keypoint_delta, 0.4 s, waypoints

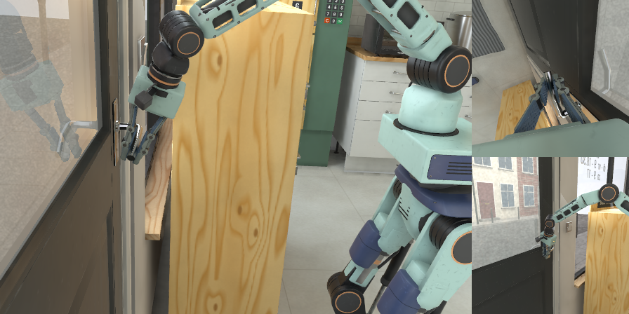R -193 363 936, -36 91 19, -93 -35 -10, 14. Camera 1355, 3 36 93, 100 -7 0

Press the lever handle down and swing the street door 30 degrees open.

R503559474481448595507460591
